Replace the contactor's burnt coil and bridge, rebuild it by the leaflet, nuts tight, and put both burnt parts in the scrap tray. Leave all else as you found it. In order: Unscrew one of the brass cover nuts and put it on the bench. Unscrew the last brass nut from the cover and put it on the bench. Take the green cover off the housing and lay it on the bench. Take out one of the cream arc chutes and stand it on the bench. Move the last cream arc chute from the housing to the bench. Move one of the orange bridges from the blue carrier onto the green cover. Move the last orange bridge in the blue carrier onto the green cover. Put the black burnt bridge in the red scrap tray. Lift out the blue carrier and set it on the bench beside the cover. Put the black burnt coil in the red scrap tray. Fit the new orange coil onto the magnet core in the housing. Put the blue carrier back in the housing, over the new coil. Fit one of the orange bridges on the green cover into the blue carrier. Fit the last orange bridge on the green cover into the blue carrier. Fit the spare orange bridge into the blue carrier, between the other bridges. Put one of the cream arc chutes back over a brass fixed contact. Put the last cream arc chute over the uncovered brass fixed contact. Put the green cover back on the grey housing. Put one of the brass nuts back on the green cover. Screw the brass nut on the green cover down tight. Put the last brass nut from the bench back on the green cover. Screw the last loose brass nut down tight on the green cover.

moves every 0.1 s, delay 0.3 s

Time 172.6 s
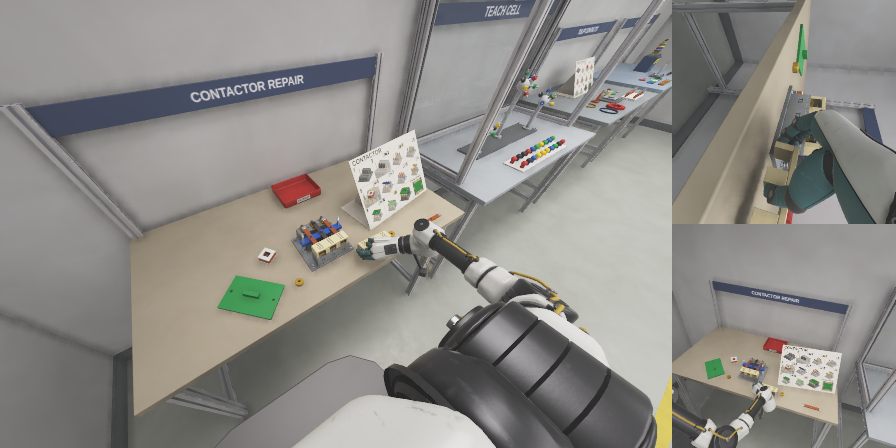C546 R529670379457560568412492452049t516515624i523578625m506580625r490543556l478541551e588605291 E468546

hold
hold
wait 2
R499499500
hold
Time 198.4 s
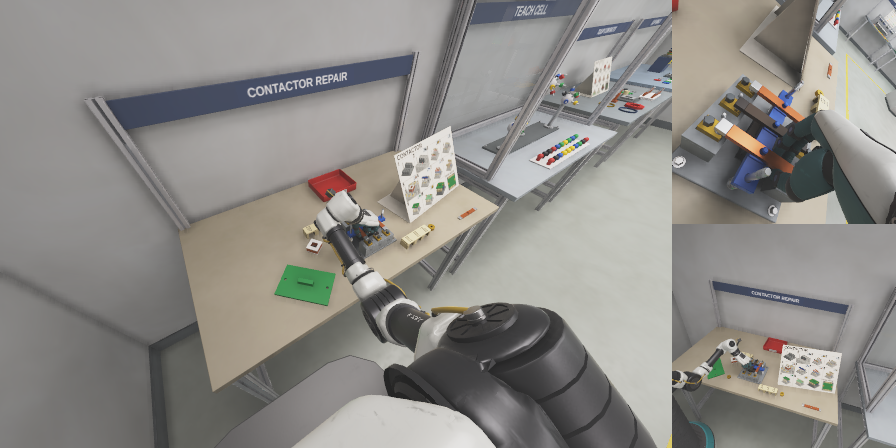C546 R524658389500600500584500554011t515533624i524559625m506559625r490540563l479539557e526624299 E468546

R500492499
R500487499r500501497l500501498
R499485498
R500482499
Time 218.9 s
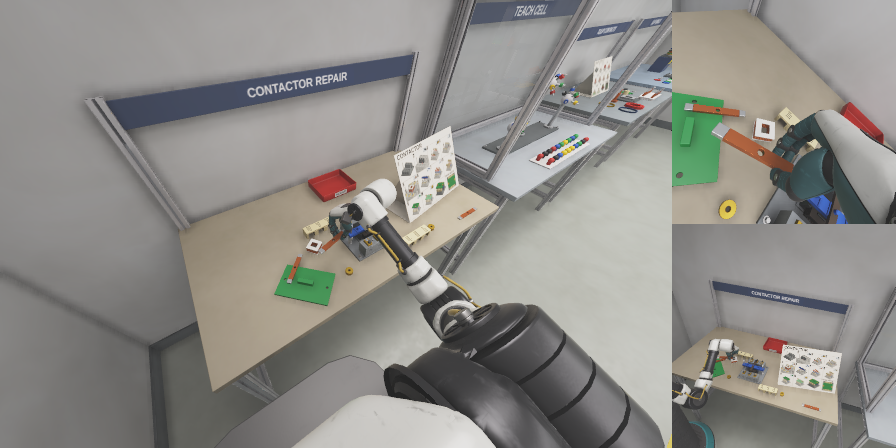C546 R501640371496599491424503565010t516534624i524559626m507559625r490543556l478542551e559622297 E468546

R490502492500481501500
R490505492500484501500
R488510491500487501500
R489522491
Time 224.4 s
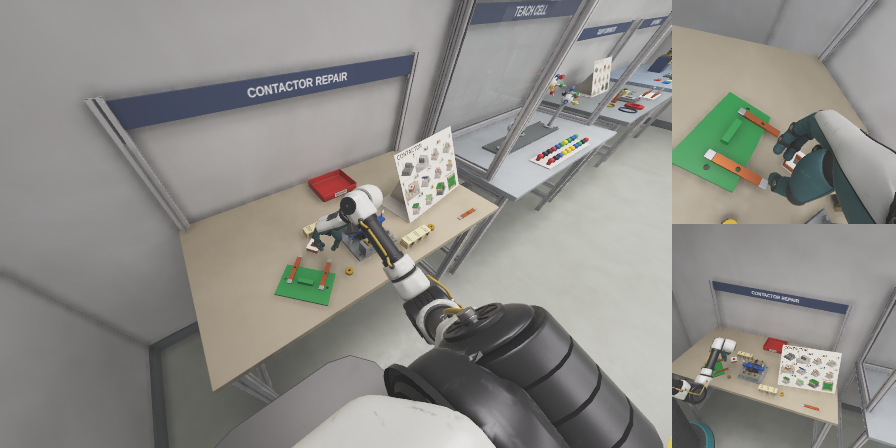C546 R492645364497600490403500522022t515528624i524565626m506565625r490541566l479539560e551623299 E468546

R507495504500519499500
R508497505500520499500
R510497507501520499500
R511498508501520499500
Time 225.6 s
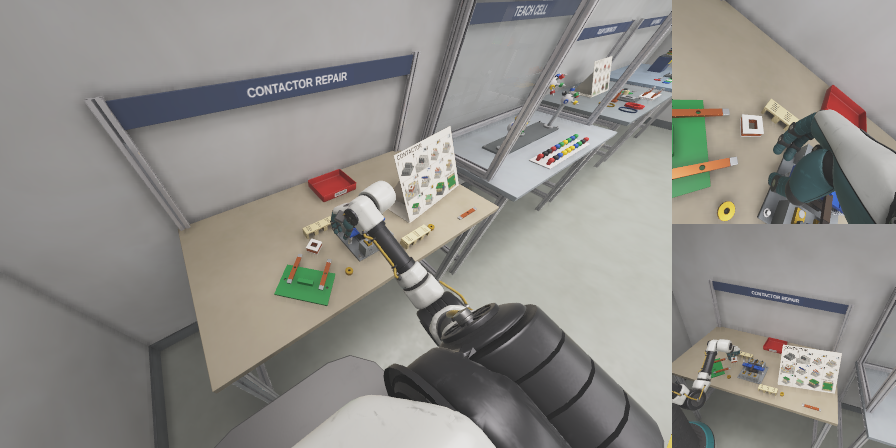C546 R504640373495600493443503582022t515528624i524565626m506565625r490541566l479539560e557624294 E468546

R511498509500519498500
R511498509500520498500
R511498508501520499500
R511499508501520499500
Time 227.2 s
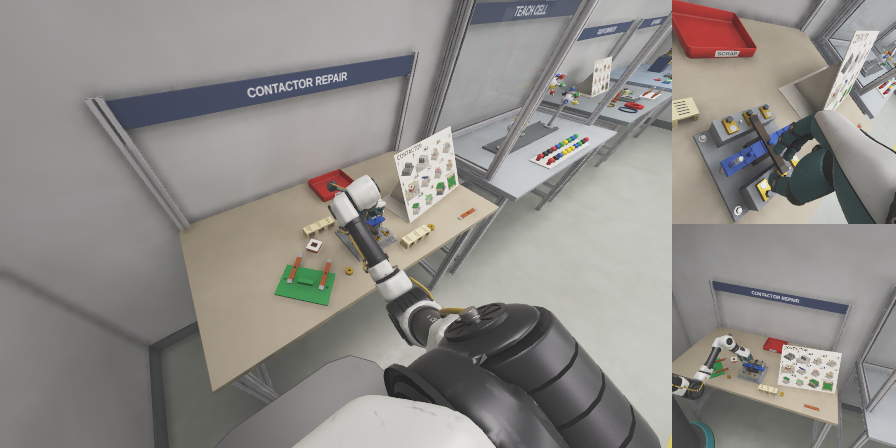C546 R524640388498600499548502588022t515528624i524565626m506565625r490541566l479539560e540625299 E468546

R507499505500520499500
R506499504500519499500
R507503504501514499500
R508507505501508499500
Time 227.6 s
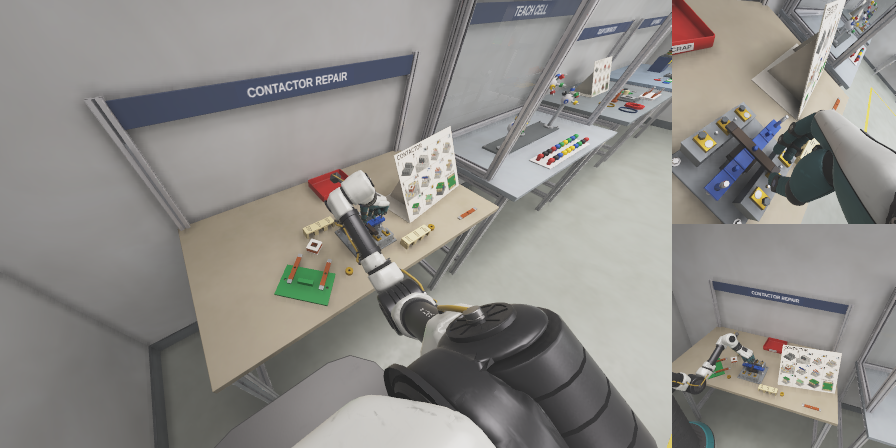C546 R529640392499600500570501571022t515528624i524565626m506565625r490541566l479539560e535622303 E468546

R508514504500503499500
R505519502
R502515500500500500500
hold
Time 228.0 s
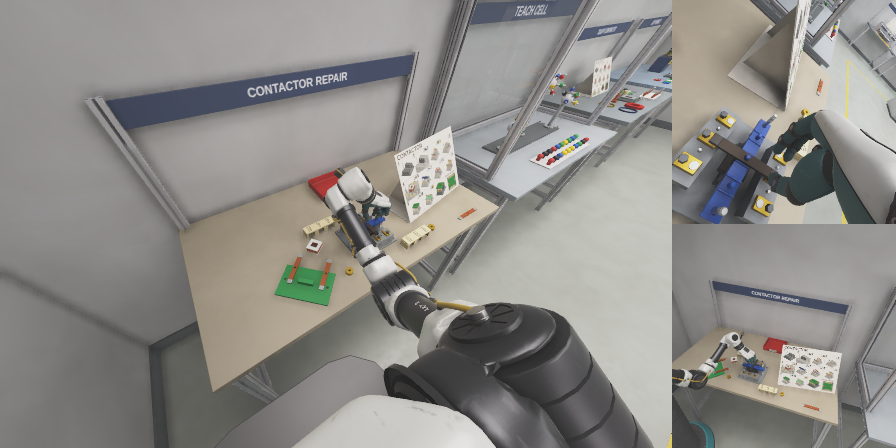C546 R532642394500600500583500556022t515528624i524565626m506565625r490541566l479539560e533620306 E468546

hold
hold
R499507498
R499516498
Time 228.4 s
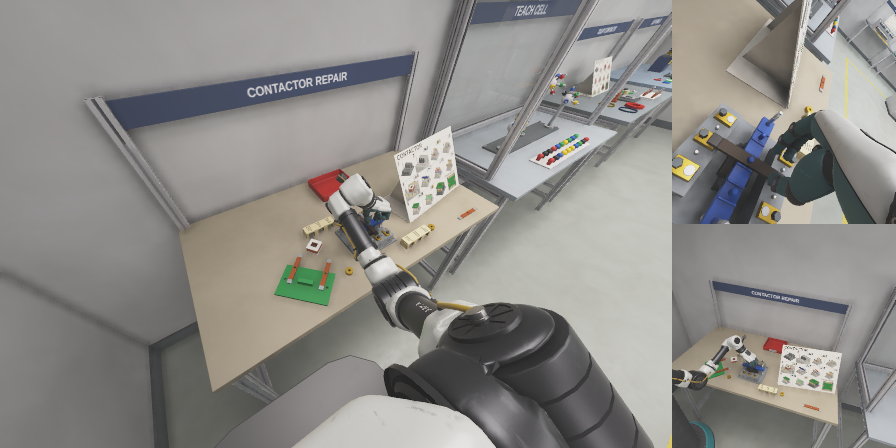C546 R533648395500600500584500555022t515528624i524565626m506565625r490541566l479539560e533620306 E468546

R499521498
R500518499
R500513499
R500509499
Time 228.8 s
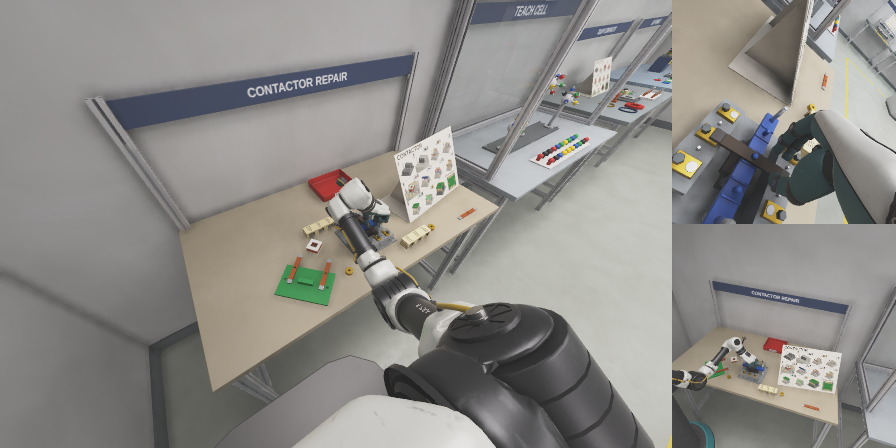C546 R533652395500600500583500555022t515528624i524565626m506565625r490541566l479539560e533621305 E468546

hold
hold
hold
hold
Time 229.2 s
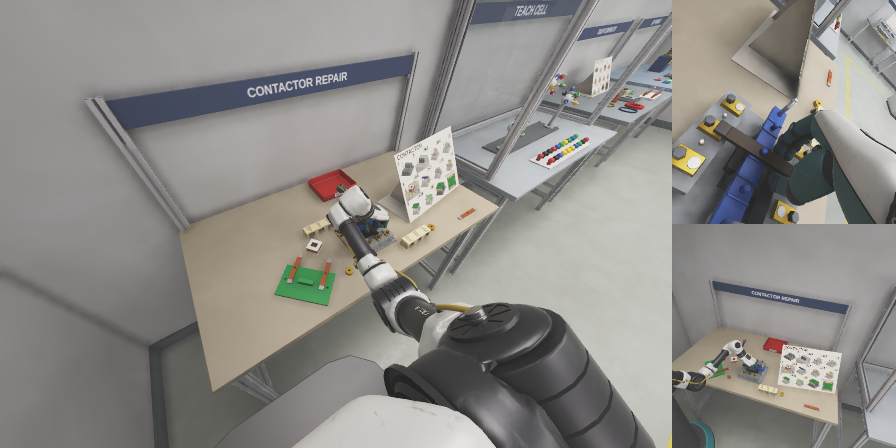C546 R533658395500600500584500555022t515528624i524565626m506565625r490541566l479539560e532622304 E468546

Rt500505500i500493499m500495500
hold
Ri499494500m500495500
Rt500499500i499500500m500495500
Rm500495500
R499499498t500505499i500496499m500498499
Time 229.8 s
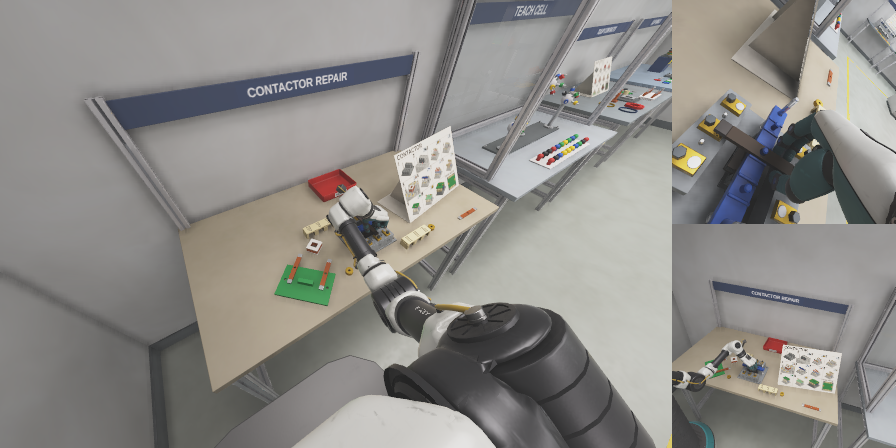C546 R533658395500600500584500555015t515531624i524560625m506562625r490541566l479539560e532622303 E468546

Rt501515496i499491498m500496497r500500498l500500498
Rt502523492i498488496m500492495r500500497l501500497
R499496499t502523491i498488495m499490495
R499492499t502522492i498487495r500500497l501501497
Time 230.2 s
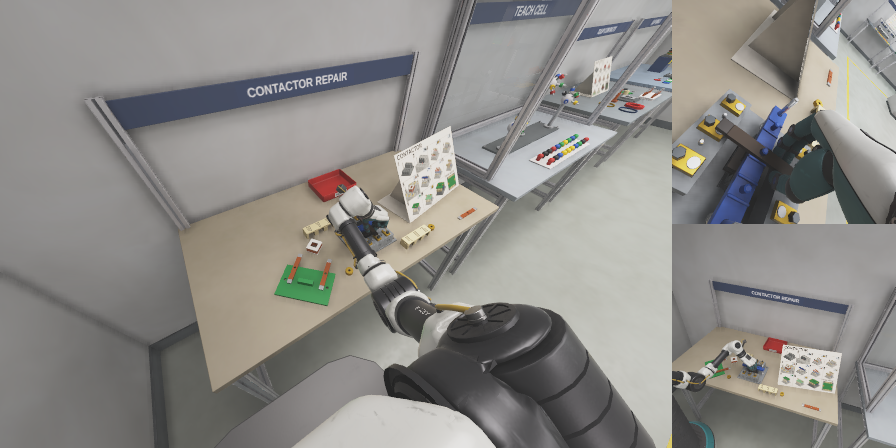C546 R533658395500600500584500555014t515530624i524560626m506558626r490541566l479539560e532622303 E468546

R500487499r500500497
R500484498l500500498
R500482498r500500497l500500498
R499481499
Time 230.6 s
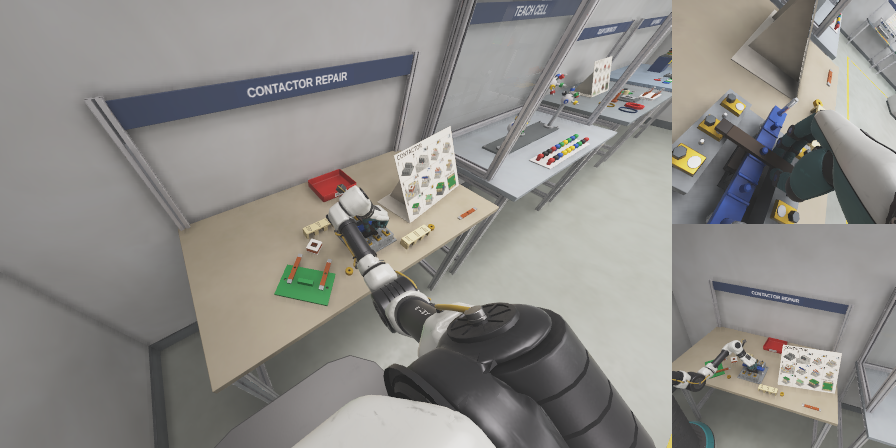C546 R533657395500600500584500555010t515533624i524559626m506558625r490541563l479539556e532622303 E468546

R500484499r500501497l500501498
R500490499
hold
Ri497487495r499501498l500501499
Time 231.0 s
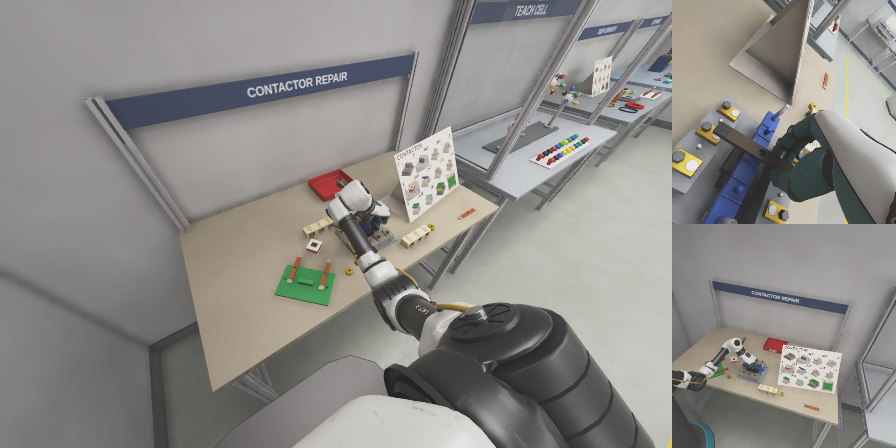C546 R533652395500600500584500555010t515533624i524559626m506558625r490541559l479540554e533621304 E468546

hold
R499496499
R499487498
R499478498
R500473499
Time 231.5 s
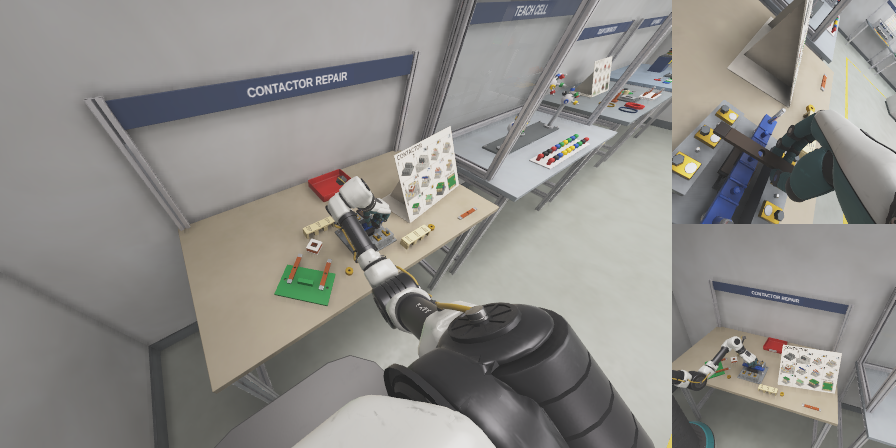C546 R533650395500600500584500555010t515533624i524559626m506558625r490542556l478541551e533621305 E468546

R500475499
R500484499
hold
hold
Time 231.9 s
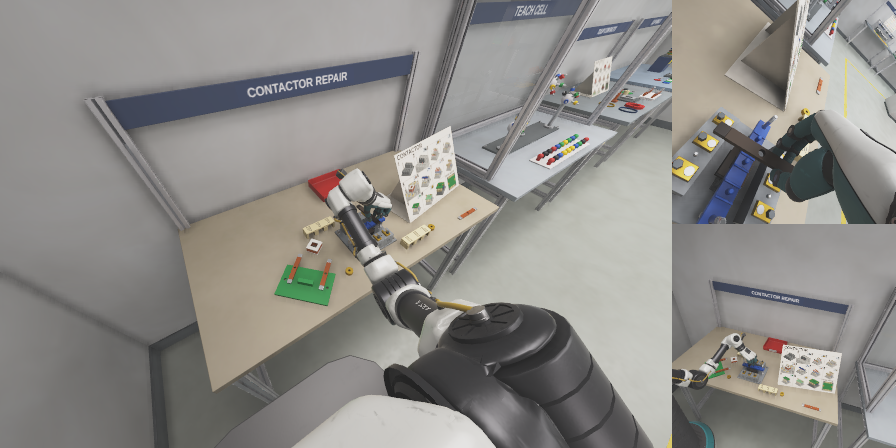C546 R533642395500600500584500555010t515533624i524559626m506558625r490542556l478541551e533620307 E468546

hold
hold
R499497498 B500499501
B499495506
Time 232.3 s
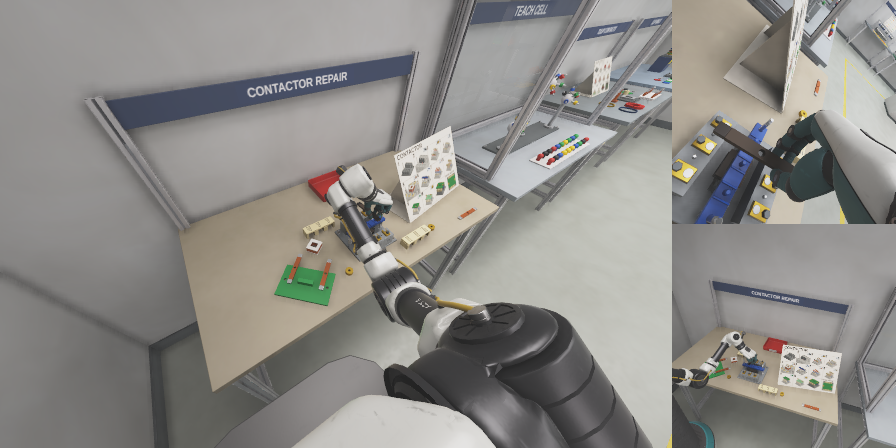C546 R533640395500600500584500555010t515533624i524559626m506558625r490542556l478541551e533619308 E468546

B498490512
B497484519
B497479525
B496474532
B495469537
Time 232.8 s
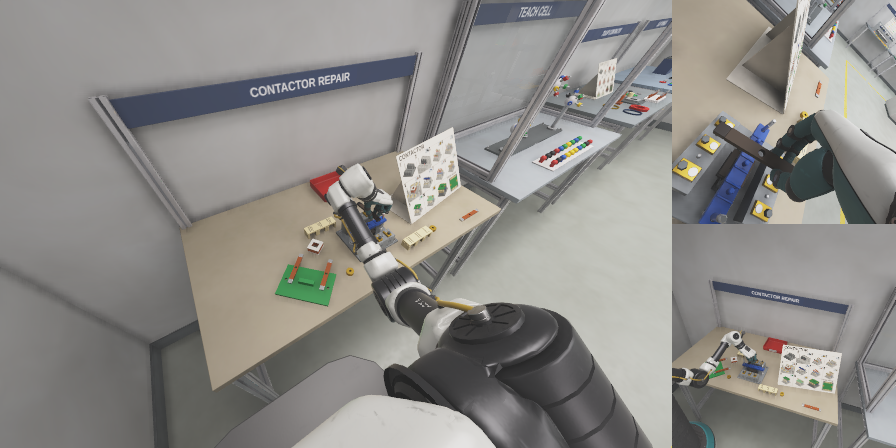C546 R533640395500600500584500555010t515533624i524559626m506558625r490542556l478541551e534619308 E469546

B495465542
B494460547
R500498499 B494457551
Ri497486495r500501500l500500499 B494455555
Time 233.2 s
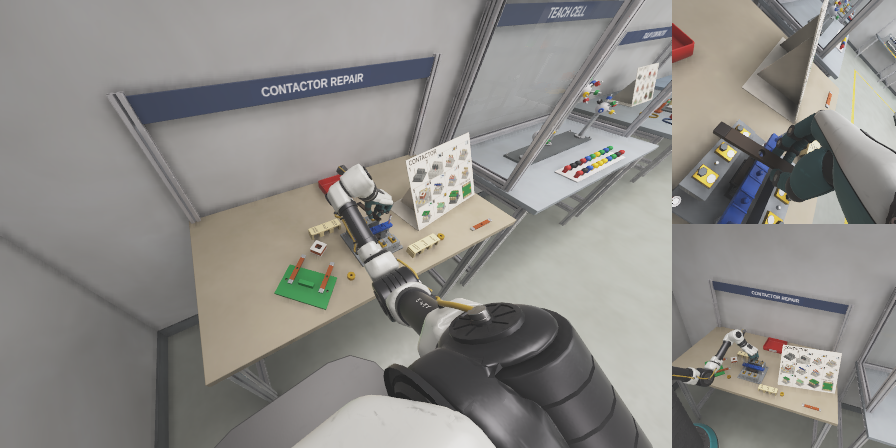C546 R533640395500600500584500555010t515533624i524559626m506558625r490542556l478541551e533619308 E468546

B494453557
B493451559
Rt503522492m500491496 B493449560
B493449561
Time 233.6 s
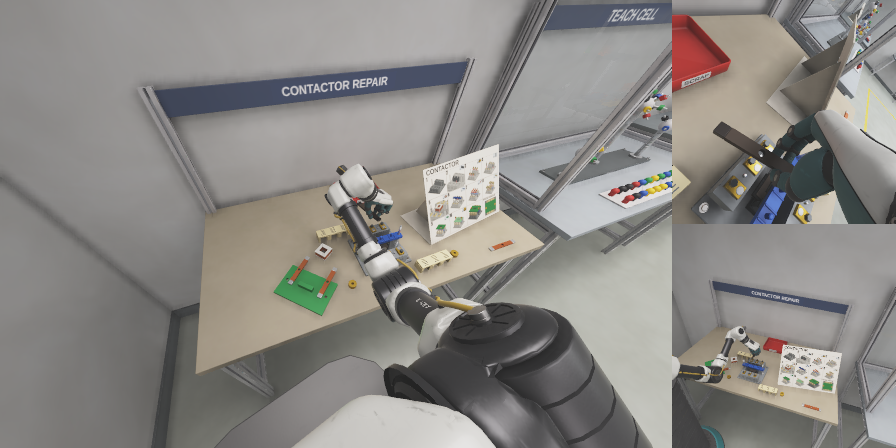C546 R533640395500600500584500555010t515533624i524559626m506558625r490542556l478542551e533619308 E468546

B494450561
B494452558
B494453556
B494455554
